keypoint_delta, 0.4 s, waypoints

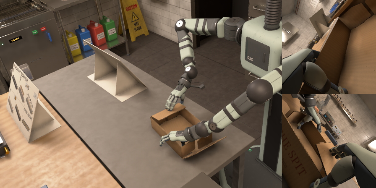R 39 1012 1275, -28 91 -32, -59 -43 -69, 81, tips 13 -8 103, 17 91 104, 3 90 105, -10 90 102. L 0 1062 1064, -31 94 11, 90 33 -27, 81, tips 13 8 102, 18 -89 104, 3 -90 105, -10 -90 102. Base. Camera 1090, -8 58 81, 99 14 0

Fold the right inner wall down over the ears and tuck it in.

R487519483527498535539530511t500503501i503497501m500499500r500500500 L502510500496501498497498500t495497500i500500500m500499500r500500500 B500500500
